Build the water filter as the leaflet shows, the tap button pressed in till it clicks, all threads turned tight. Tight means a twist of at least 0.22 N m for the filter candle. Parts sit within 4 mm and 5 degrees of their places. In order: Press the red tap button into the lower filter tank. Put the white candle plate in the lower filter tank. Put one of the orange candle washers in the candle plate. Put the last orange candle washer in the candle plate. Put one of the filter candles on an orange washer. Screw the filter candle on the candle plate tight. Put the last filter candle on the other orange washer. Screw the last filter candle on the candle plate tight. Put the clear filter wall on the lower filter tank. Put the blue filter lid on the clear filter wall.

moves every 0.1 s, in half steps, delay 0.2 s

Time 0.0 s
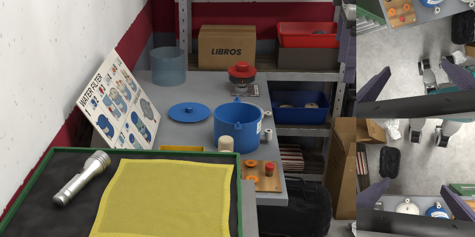C527 R625614581500600500477500403128e663560645 L602604507500600500522500597128e638551443

hold
B503500501
B512500505
B525500511
B537501516
B546501520
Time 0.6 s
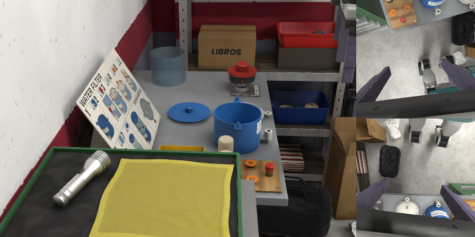C527 R620614581499600500479500402128e656560645 L598604506500600500521500598128e635551443

B554501523
B559501525
B562501526
B563502527
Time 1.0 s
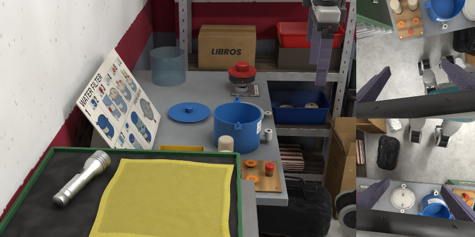C527 R594614579500600500486500401128e626560646 L577604503500600500514500599128e619551442

B561502526
R500500498 B556501524
B549501522
B541501518
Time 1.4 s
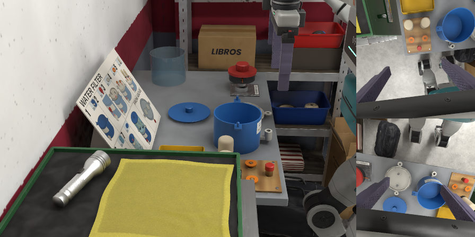C527 R564614575500600500494500400128e591560644 L553604498500600500506500600128e600551440

B531501513
B519500508
hold
R504498502
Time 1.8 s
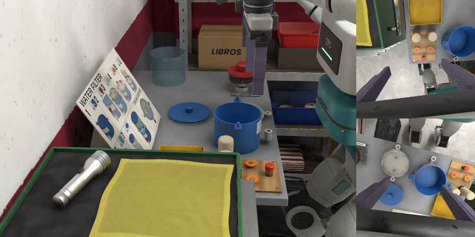C527 R548614571500600500498500400128e572560641 L540604494500600500502500600128e590551439

hold
hold
hold
hold
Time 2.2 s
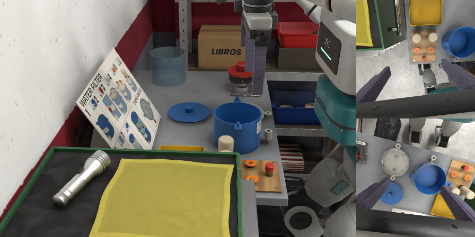C527 R549614571500600500498500400128e572560642 L541604494500600500502500600128e590551439

hold
R494512516 L512516508500500500460
R483528534 L526534516500498500460
R475544552 L536554523500496500460
R469554563 L541572527500496500500
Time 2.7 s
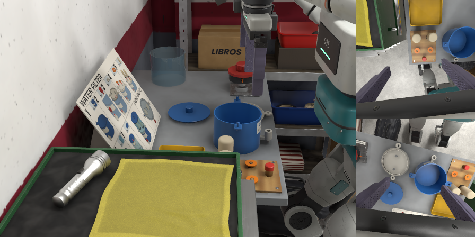C527 R547616574500600500498500400128e572562645 L543607495500600500501500600128e590551438

R465560573 L543588527500498500460e498510492
R465562577 L540598525500498500460e492508496
R467558571 L532602521500498500464e482514500
R471552561 L526604517502498498500e474516503
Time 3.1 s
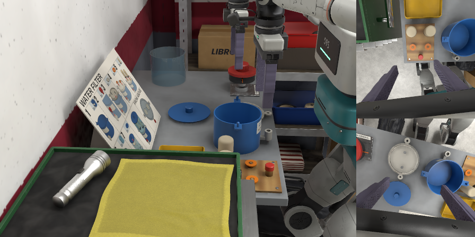C527 R540628588500600500498500400128e575572656 L552624501499600499499500600071e589553436

R477538548 L520604512502498498500
R485524530 L514604508e458534505
R494512514 L510598504e454546501
R498502504 L506586502e458550499
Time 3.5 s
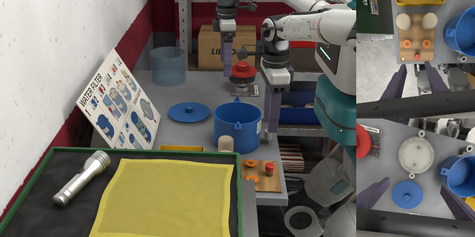C527 R535638601500600500498500400128e578578662 L557647504500600500497500600046e582559438

L502562502e468546497
L500540502e480530498
L500518500e492512500
hold
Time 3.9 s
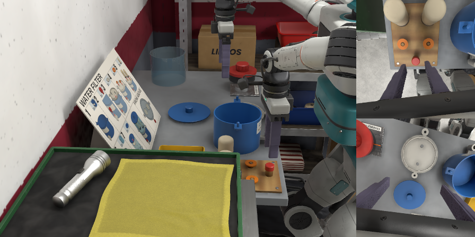C527 R534639602500600500498500400128e578579662 L558664505500600500497500600046e574568438

L500500500
hold
L500502500
L500514498
L500528498
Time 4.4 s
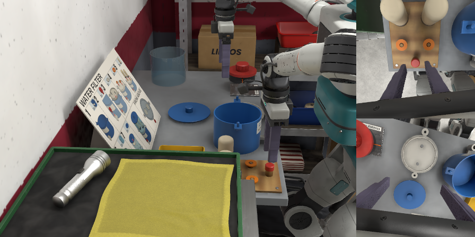C527 R534639602500600500498500400128e578579662 L558665505500600500497500600046e574568438

L502538500e482528502
L502540500e480538498
L500534500e484532498
L498526500
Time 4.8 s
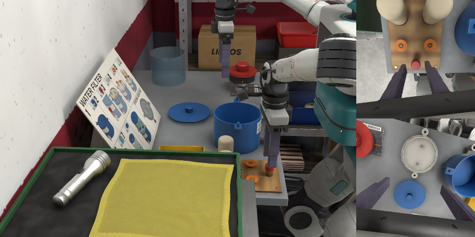C527 R534639602500600500498500400128e578579662 L559672505500600500497500600046e570574438

L500514500
hold
hold
L500500500500500500460
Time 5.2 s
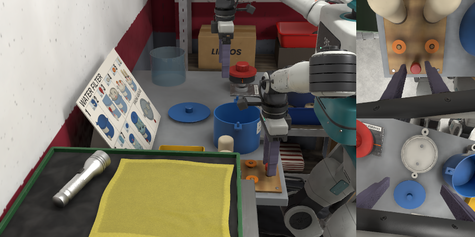C527 R534639602500600500498500400128e578578662 L558677505500600500497500600046e569576438

L500500500500500500460
L500500500500500500460
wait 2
L500500500500500500475
hold
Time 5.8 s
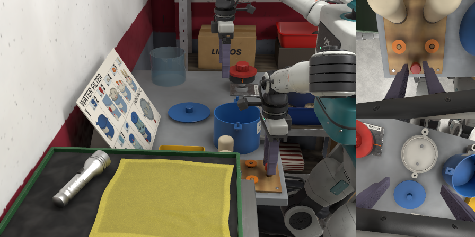C527 R534639602500600500498500400128e578578662 L558677505500600500497500600025e569576438

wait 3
L500478500
L500456504
R500500500 L504438520
L507428542500502500500
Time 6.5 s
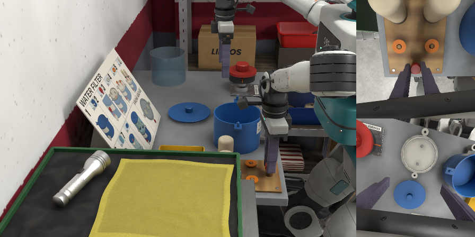C527 R534639602500600500498500400128e578578662 L558673505500600500497500600024e571574437

L509426562500506500500e491450548
L513430576500508500500
L514434584500508500500
L514440588500506498500
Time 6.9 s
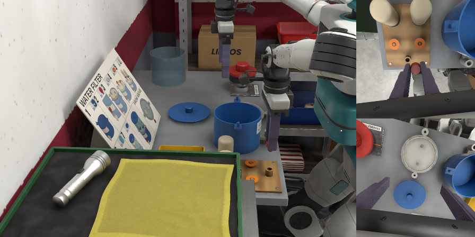C527 R534639602500600500498500400128e578579662 L560658515499600500500500600024e569564447

L514448592502506498500
L514462594502508500500e484472586
L512500590502508500500e482486590
L512538580502508500500
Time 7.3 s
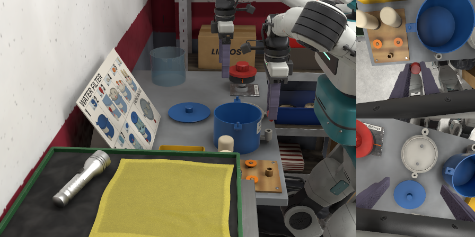C527 R534639602500600500498500400128e578579662 L563645535500600500506500600024e565557466

L507566554
L503576526
L500564508
L500542502
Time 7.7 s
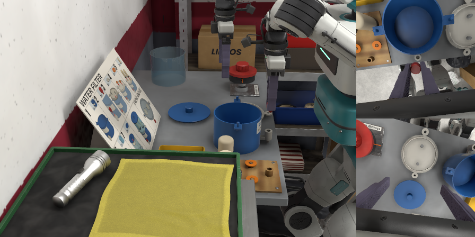C527 R534639602500600500498500400128e578579662 L566654550500600499510501599024e559561481

L500520500
hold
hold
L500518498e498502508
